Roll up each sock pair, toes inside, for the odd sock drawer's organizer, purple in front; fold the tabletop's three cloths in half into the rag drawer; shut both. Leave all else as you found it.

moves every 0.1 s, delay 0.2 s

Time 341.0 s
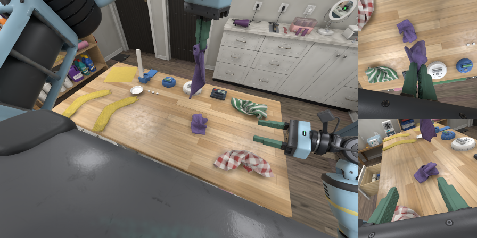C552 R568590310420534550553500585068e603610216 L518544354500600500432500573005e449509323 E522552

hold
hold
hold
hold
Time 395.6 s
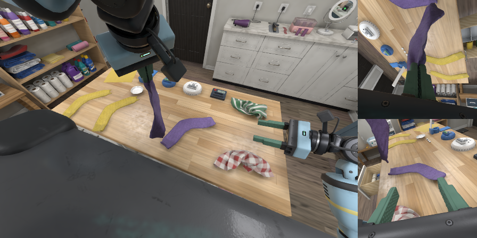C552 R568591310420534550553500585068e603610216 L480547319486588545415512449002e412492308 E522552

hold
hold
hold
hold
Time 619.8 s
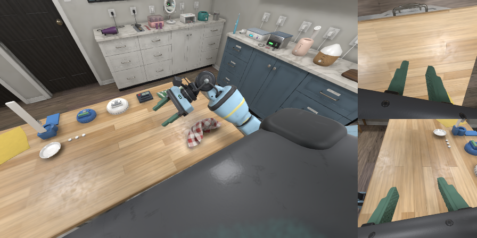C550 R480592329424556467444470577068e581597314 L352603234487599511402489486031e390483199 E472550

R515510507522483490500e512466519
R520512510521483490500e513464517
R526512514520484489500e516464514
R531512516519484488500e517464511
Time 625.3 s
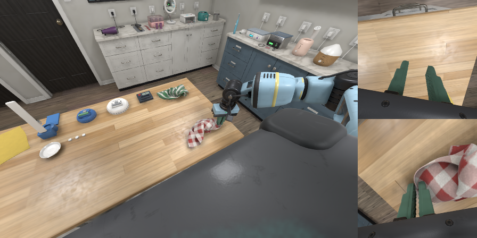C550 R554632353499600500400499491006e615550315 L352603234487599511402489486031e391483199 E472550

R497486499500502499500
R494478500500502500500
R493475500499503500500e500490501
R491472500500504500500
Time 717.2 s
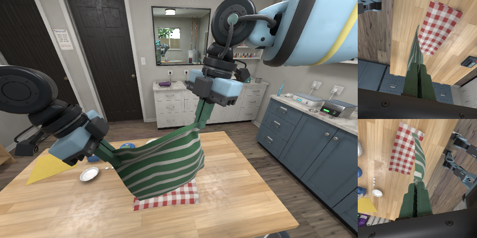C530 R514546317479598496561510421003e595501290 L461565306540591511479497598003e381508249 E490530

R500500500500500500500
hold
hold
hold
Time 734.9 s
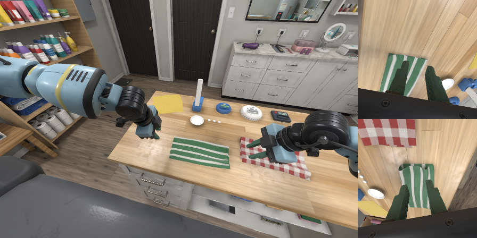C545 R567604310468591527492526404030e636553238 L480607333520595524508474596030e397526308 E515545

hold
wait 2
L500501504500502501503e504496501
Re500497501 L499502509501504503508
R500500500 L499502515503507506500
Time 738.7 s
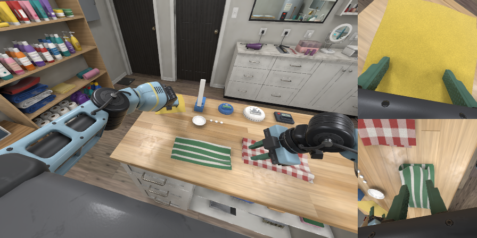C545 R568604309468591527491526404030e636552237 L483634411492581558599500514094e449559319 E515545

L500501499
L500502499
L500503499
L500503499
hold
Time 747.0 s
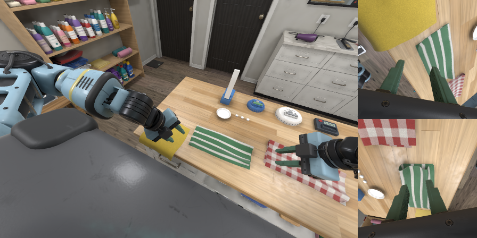C550 R584602293475591534470526408030e635550207 L500607316549586515576450541046e399544325 E528550

L503498500499497498500
L501500500
hold
hold
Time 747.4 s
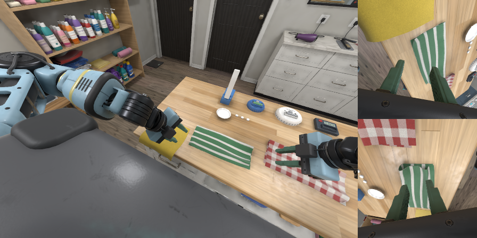C550 R584602293475591534470526408030e635550207 L502605315552584517570447548046e400545326 E528550

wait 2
B500502500
B499506500
B498511500
B498515500
B498519499
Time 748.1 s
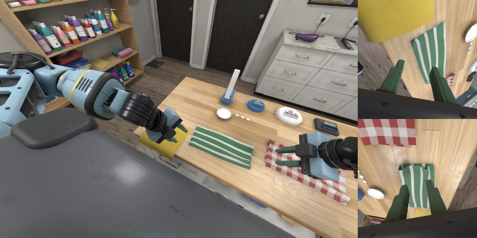C550 R584602293475591534470526408030e633550208 L502605315552584517570447548046e399545326 E528550

B497523499
B496526499
B496529500
B496532500
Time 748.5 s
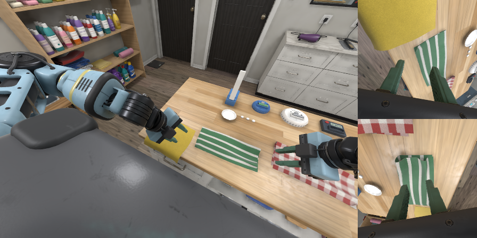C550 R584602293475591534470526408030e633550208 L502605315552584517570447548046e398545326 E528550

B495535500
B495536499
B495537499
B495537499
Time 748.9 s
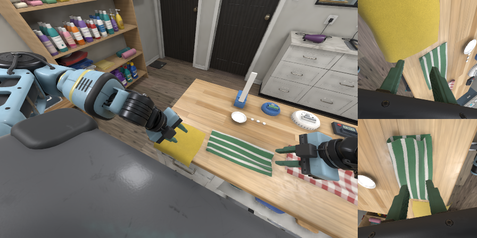C550 R584602293475591534470526408030e635550207 L502605315552584517570447548046e400545326 E528550

B495537499
B495538499
B495537499
B495535500
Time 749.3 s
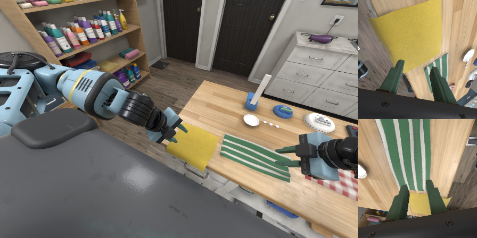C550 R584602293475591534470526408030e632550208 L502605315552584517570447548046e398545326 E528550

B495533500
B496530499
B497527499
B497524500
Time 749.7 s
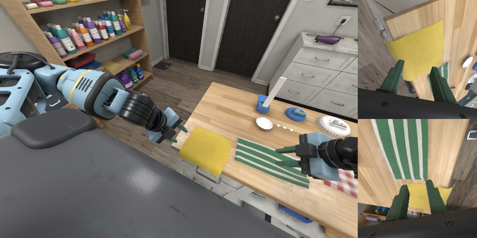C550 R584602293476591534470526408030e633550208 L502605315552584517570447548046e399545326 E528550

B497520500
B497516500
B498512500
B499508500
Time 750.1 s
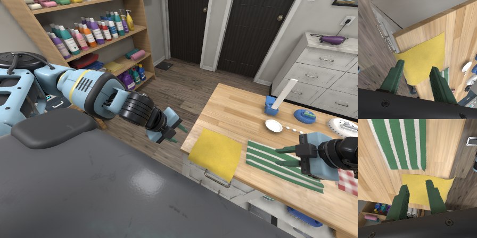C550 R584602293476591534470526408030e635550207 L502605315552584517570447548046e400545325 E528550

hold
hold
hold
hold
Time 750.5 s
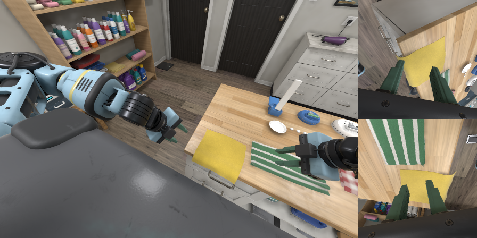C550 R584602293476591534470526408030e635550207 L502605315552584517570447548046e400545325 E528550

hold
E499500
E486503
E459508
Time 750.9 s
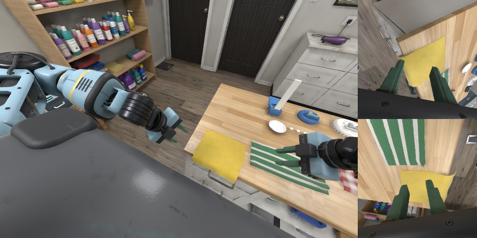C550 R584602293475591534470526408030e635550207 L502605315552584517570447548046e400545326 E528550

E428515
E408520
E408520
E430515
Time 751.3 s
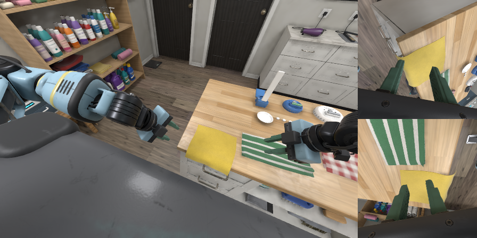C552 R575602304471591530483526405030e637550226 L491604315549584524563447557046e388544311 E520552

hold
hold
hold
hold
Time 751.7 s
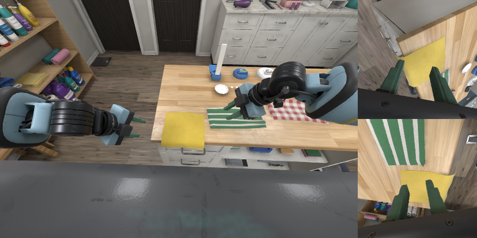C556 R547600326463591519514526405030e630549272 L464603308539584538541447574046e368543271 E501556

hold
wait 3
R499501499500499501500
R497504498501498502500
R496506497502496503500
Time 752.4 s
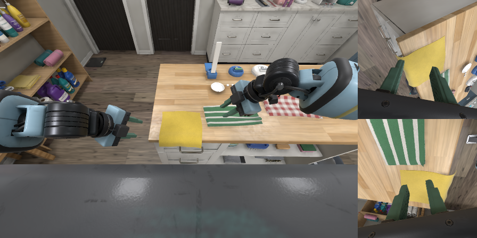C556 R545600326462591518517526405030e630549274 L462603307538584539539447575046e367543269 E500556

R494508496503495504500
R493510495504494506500e504502494
R492512493504492507500e505502493
R490511492506491508500e506504491
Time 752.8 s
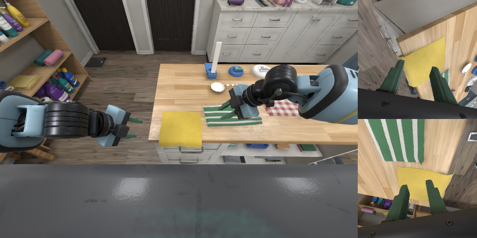C556 R542603325456588519521530407030e630550273 L462603307538584539539447575046e367543269 E500556

R489512490507491510500e505506490
R489513488508491511500e507506488
R490512487509491511500e507507487
R490511486511492512500e507507486
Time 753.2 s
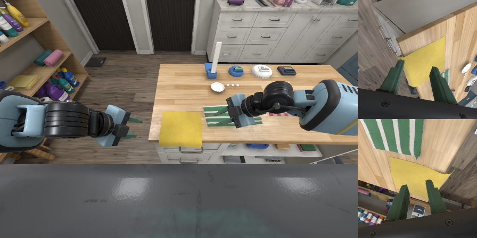C556 R537609320441578520528543415030e633552268 L462603307538584539539447575046e367543269 E500556

R491508486513493512500e507506485
R493507484514494512500e507506484
R494504483515495513500e508505483
R497502484515497512500e507505483
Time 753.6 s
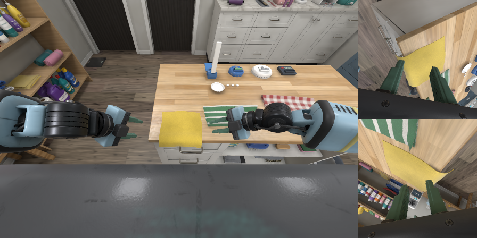C556 R534612315427564525528561426030e636555264 L462603307538584539539447575046e367543269 E500556

R500500484516499511500e507504482
R502497485518501511500e507503482
R505496485518503510500e506503482
R509494486517505508500e506501482
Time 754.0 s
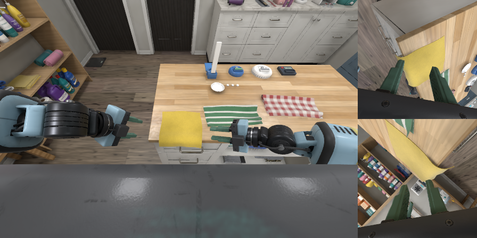C556 R533613307416540537516583446030e640557254 L462603307538584539539447575046e367543269 E500556

R511492487517507507500e506500483
R514493488516509505500e505500484
R517492489516510504500e505499484
R518491490515511502500e504499485
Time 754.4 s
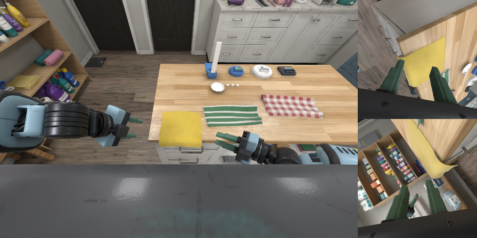C556 R537610302417522551504594466030e642557248 L462603307538584539539447575046e367543269 E500556

R519492490513511501500e503499486
R519492491512511500500e503498488
R519492492511511499500e502498490
R518493492509510499500
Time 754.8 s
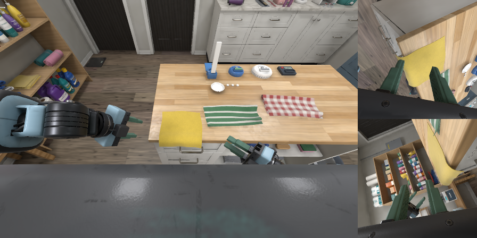C556 R547606298428506569497599488030e644556240 L462603307538584539539447575046e367543269 E500556

R516494493507509499500
R514496494506508499500
R511497496505507498500
R508497497503505499500
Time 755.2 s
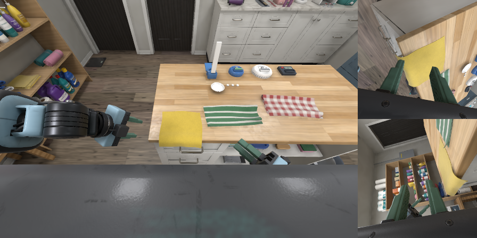C556 R554603295438499579498600500030e645555236 L462602307538584539539447575046e367543269 E500556

R505498498
R502499499501501500500
R500500500
hold
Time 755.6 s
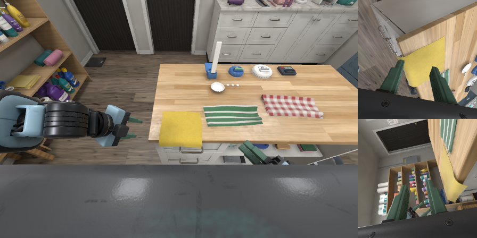C556 R556602294442497582500600503030e645555235 L462602307538584539539447575046e367543269 E500556

hold
R499502500 L497504502501499499497
R498504500501500500500 L494509504502498498500
R496506499 L488516507504497497500
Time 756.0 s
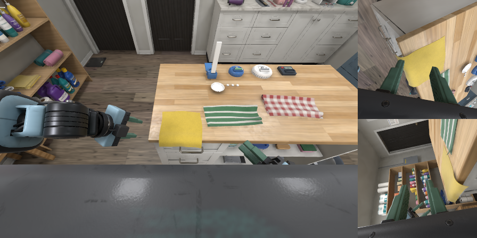C556 R556603294442497582500600504030e645555235 L462603308538583540539447575045e367543268 E500556

R494509498502501500503 L484521510506496496500
R492512498503501500500 L483524510508496496500
R490515498503501500500 L484525509509496495497
R490517498503501500500e489521520 L488523505511496494500
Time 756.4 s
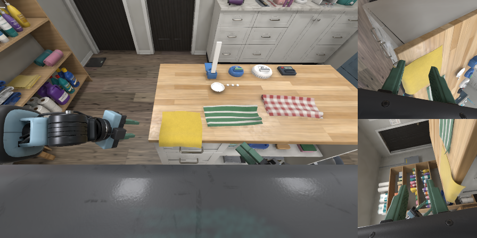C556 R554606293443495582500600506033e644558238 L457610311540579547533440573043e364547263 E500556

R489518498503501500500 L493520499514496494500
R489518498503501500500 L497518495515497494500
R489519497503501500503 L499517494516498494500e498526480
R489517498504501500500 L500515493517498494500e500528479
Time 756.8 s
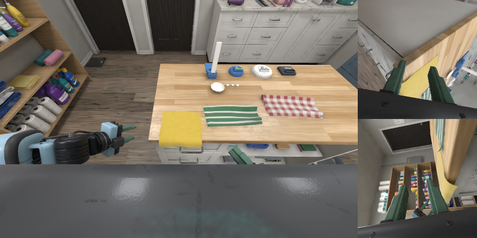C556 R550614293444491583500599511033e640567246 L453620312543566562523426563040e361555254 E500556

R488517498503502500500 L500515492517498493500e502528480
R489516499503502500500 L501514492517498493500e504526484
R489514499503501501500 L502514491516498494500e506526488
R488512500 L506512490517499495500
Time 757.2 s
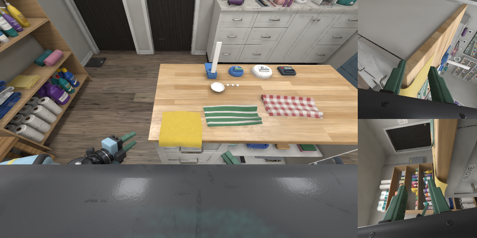C556 R545622292446486583500599516036e632580252 L452628308546542578512410541040e362569245 E500556

R488512501501501500500 L509510489517500496497
R488510502502501500500 L512507489518501496500
R488510502501501500500 L514506488518501496500
R488510502501501500500 L516505487517501497500
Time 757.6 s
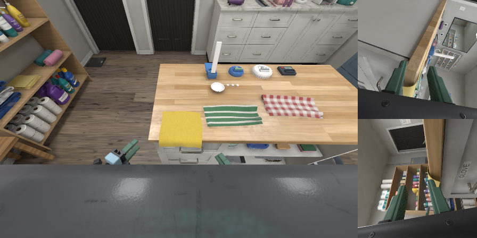C556 R539627292447483583500598519036e626587255 L456633303548518586506402517037e366581242 E500556

R488509502501501500500 L517505487516501497500
R489508501501501500500 L518505489515501498500
R489508501501501500500 L520504491514501498500
R491507501501501500500 L521503493511501499500
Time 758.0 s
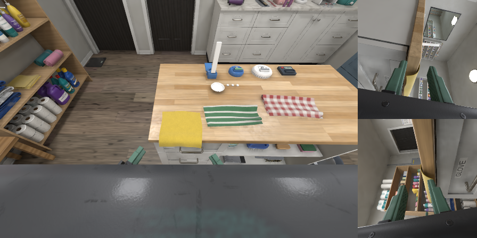C556 R534631293449482584500598521036e621593256 L463635298549494587501400493037e374593241 E500556

R493506501 L521503495509500500500
R495504501 L516502497506500500500e515512505
R497502501501500500500 L511501499503500500500
R498501501
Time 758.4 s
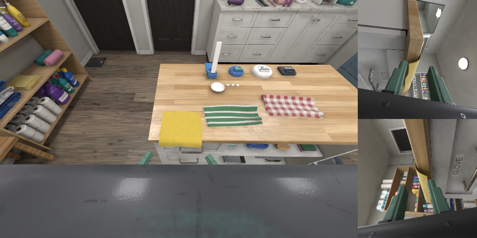C556 R531634293450481584500598522036e617596257 L472636295550482585500402479037e382601243 E500556

L501501500500500500500
hold
hold
R499501503e498500505 L502500503
R497501507 L504500506501500500500
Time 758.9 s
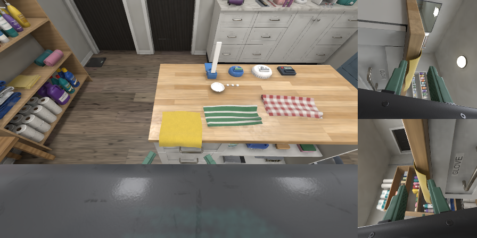C556 R530634294450480584500597523036e617597257 L473637296550481585500403478037e383602243 E500556

R496501511501500500500 L506500510
R495501512 L507499512501500500500
R494501512501500500500 L507499511501500500500
R494499511501500500500 L506499510501500500500
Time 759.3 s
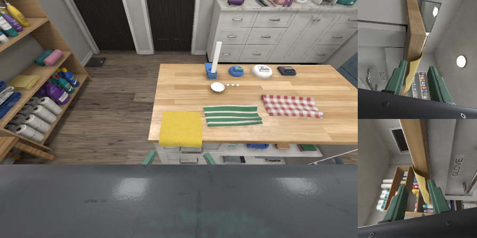C556 R529634296450480584500597523036e616597259 L475636298550480584500403477037e384602244 E500556

R495498510 L505498509501500500500
R495498509 L505497509
R494498509501500500500 L505497508
R494498508 L504497507501500500497
